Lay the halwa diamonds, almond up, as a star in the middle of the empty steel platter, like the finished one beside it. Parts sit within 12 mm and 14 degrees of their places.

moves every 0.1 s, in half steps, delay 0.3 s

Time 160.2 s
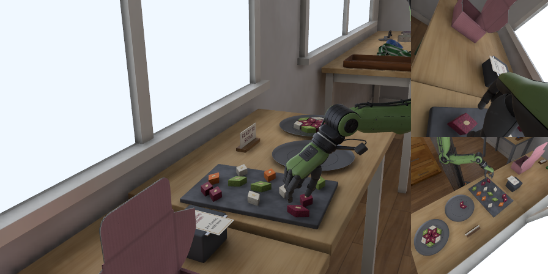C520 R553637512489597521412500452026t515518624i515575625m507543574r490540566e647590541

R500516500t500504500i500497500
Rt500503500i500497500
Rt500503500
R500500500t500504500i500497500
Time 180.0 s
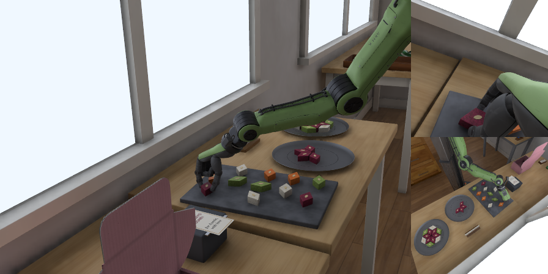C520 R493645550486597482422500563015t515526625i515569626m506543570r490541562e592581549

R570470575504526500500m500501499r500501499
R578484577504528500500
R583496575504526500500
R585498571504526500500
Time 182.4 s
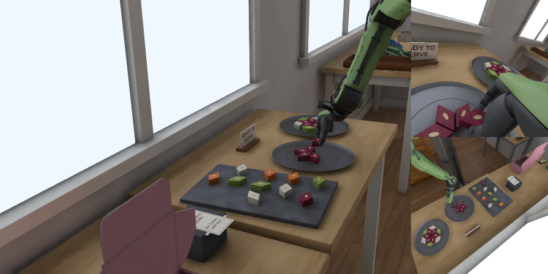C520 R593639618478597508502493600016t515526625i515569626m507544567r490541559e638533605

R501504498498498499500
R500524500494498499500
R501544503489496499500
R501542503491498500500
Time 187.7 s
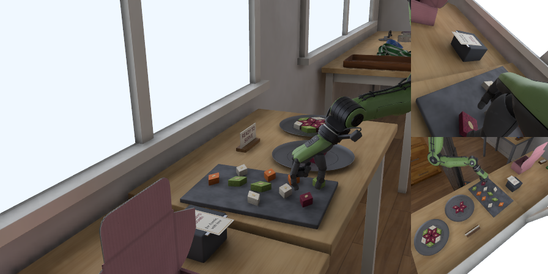C520 R562637527500600498400500499027t515518625i515576626m507544574r490540566e652581562

R502546501t500507500i500494500
R500532500i500494500
R500516500t500506500i500493500
Rt500505500i500493500
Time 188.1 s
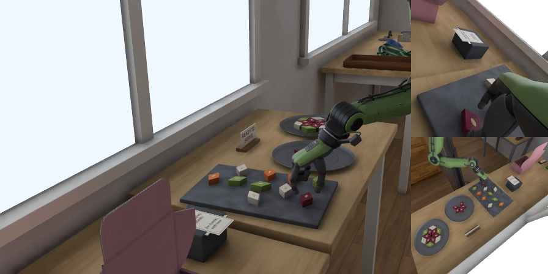C520 R562641527500600498400500498025t515519625i515575626m507544574r490540566e652582561

R500500500t500502499i500497499
Rt500506498i500493498m500500499r500500499
Rm500500497r500500497
Rt501508498i501493498
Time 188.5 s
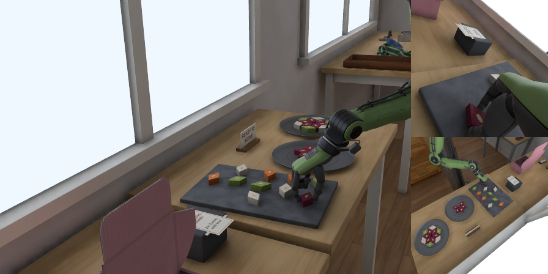C520 R562646527500600497400500498016t515525625i515569626m507544574r490540566e652582559

R500496500m500500497r500500497
R502476501500502500500t501507499m500500497r500500497
R504456504501506498500
R518452522498516495500m500500497r500501498
R533460541494528490500
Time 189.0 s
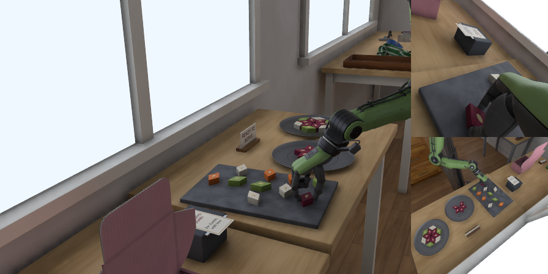C520 R562645527500600497400500498016t515526624i515569625m507544571r490540563e652582560

R542472554492536489500
R543482557492538489500m500500499r500501499
R543492557495538488500
R540498558496538489500
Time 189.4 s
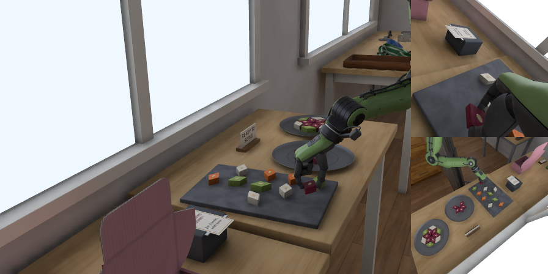C520 R565637531504600495400504509016t515525625i515568625m507544568r490541560e653578568

R538500559498538490500
R537500561499540493500
R537500561499540493500
R536500563500540496500
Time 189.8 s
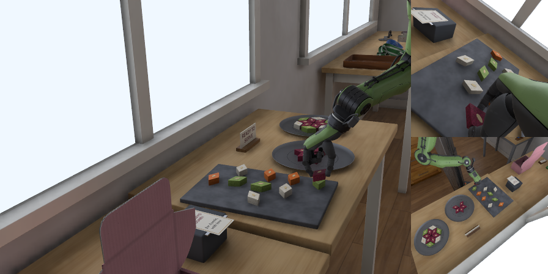C520 R574635543509599489407512535016t515525625i515568625m507544567r490542559e653567582

R533500563502540496500
R531500564504540497500
R525500562506540501500
R522500560508540502500
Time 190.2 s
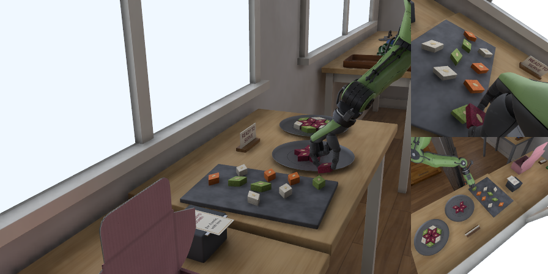C520 R583635557510598485423517562016t515525625i515568625m507544567r490542559e650552594

R517498560509540504500
R515498559510540507500
R511500559510538507500
R511500559511538510500
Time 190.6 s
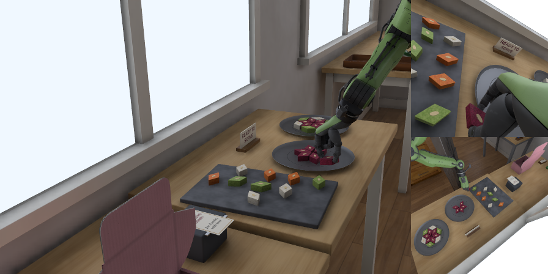C520 R587635569506599487441514579016t515525625i515568625m507544567r490542559e647546599

R514500563511536510500
R516502566510536512500
R519508570508536515500
R522514572505536516500
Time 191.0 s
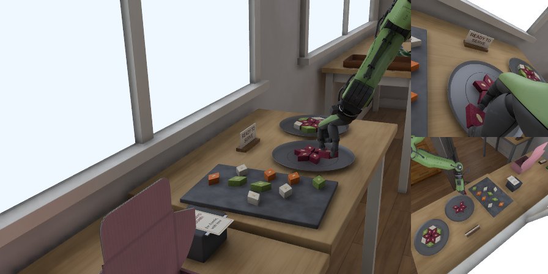C520 R590635581498600493465506593016t515525625i515568625m507544567r490542559e644541601

R526520569502530514500
R526522560498522513500
R516514535496512507500
R507506513
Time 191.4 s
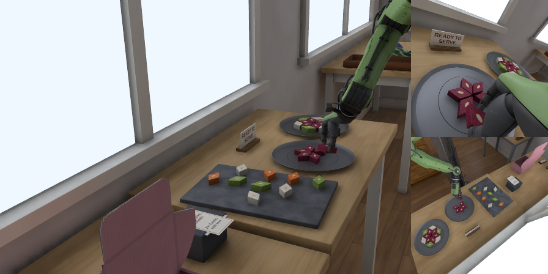C520 R594637598485599501492498600016t515525625i515568625m507544567r490542559e643536603

hold
hold
hold
hold
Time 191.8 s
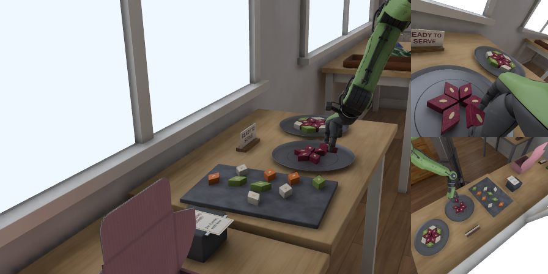C520 R596639604481598500500500600016t515525625i515568625m507544567r490542559e642535604

R498518499501502498500
R496536498500502496500
R498540499501500494500
R497530501501500494500
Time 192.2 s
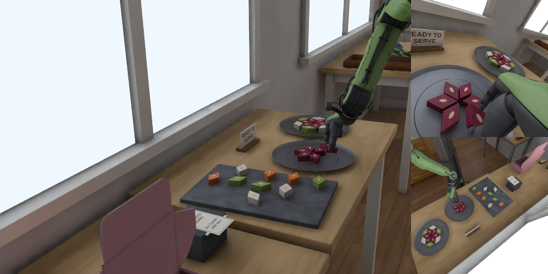C520 R596640604481598500500500600016t515525625i515568625m507544567r490542559e643535604

R494520499
R492514498t500505499i500495499
Rt500502500i500498500
Rt500499500i500501500
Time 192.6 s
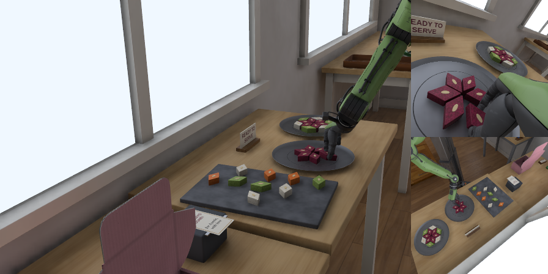C520 R596647604485599501501499600016t515525625i515568625m507544567r490542559e648545599

Rt500498500i500502500
Rt500497500i500502500
hold
Rt500498500m500500501r500500501
Rm500500504r500499504
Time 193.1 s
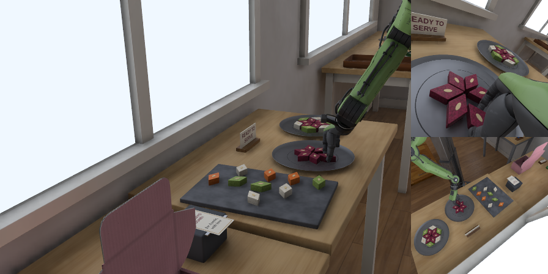C520 R595648604486599501501500600018t515524625i515570625m507544567r490542559e649547597

R500498500501500498500m500500505r500499505
R501498498508502493500m500500505r500499505
R502496496514504485500m500499503r500499503
R502494496519508480500m499500502
R502492496519510476500m499500502
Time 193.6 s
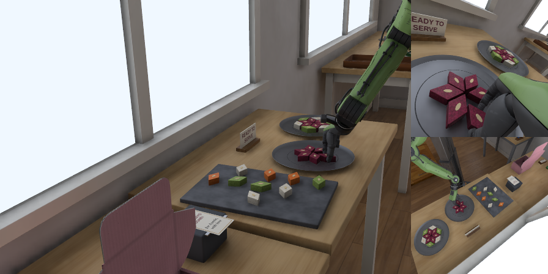C520 R595648604488599503501497600021t515522625i515571625m507544572r490541564e649548597

R502494496518512473500
R499494497516514472500m500500501
R499494497514518471500
R500494500513518473500
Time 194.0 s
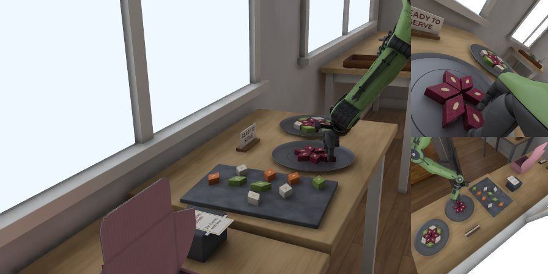C520 R596647604504599516507484599021t515522625i515572625m506543574r490540566e647558591

R497496510508508484500
R492498521504498497500
R490498524501492503500
R492498521501494503500
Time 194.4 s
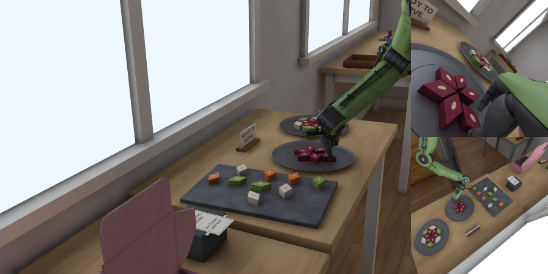C520 R597646604523595522513474596021t515522625i515572625m506543574r490540566e642566586

hold
R498498504
hold
hold
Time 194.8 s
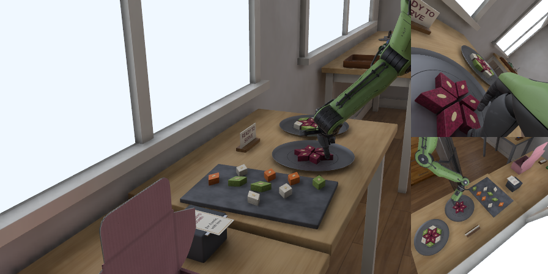C520 R595646608521595524510474596021t515522625i515572625m506543574r490540566e642564587

R500500500
R500496500499498502500
R498478495503496508500
R492456489504492511500t501497500i500504500
R462448479501484507500t501496500
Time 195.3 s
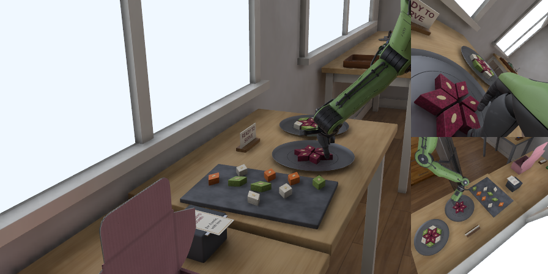C520 R595646609521595524510474596021t515522625i515572625m506543574r490540566e642564588

R427454468496478500500
R399470461491472496500t500498500
R390486461487470494500
R388496460485470495500
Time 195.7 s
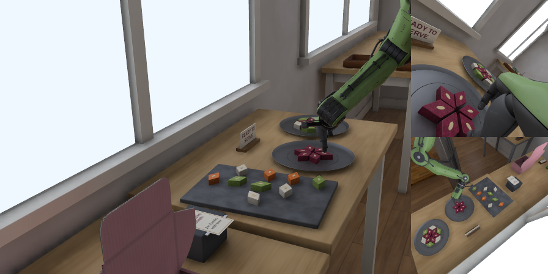C520 R590637606513596526503473596025t515519625i515575626m506543574r490540566e642559592

R390498461484470496500
R392498462486468497500
R392500462486466497500
R390500461485466499500
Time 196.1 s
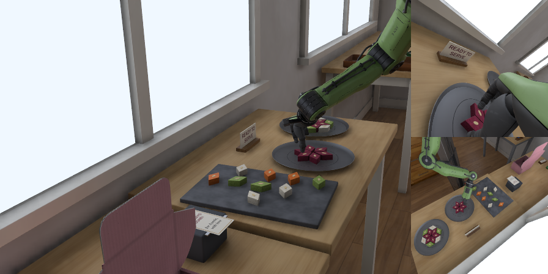C520 R567635597513597519482483597027t515518625i515576626m506543574r490540566e632564589

R390500461487464500500
R392500462488464501500
R396502462490464502500
R411508467492466503500
